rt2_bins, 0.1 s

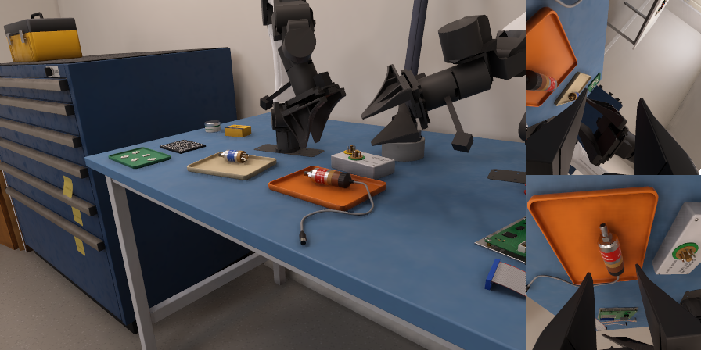R 256 -117 94, 3 40 -92, -100 5 -1, 48. L 326 51 146, 40 -86 -32, 45 -12 88, 56. Camera 975 303 308, -75 -57 -33, -58 81 -7

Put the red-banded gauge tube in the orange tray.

1 128 128 128 128 128 128 92 128 128 128 128 128 128 65
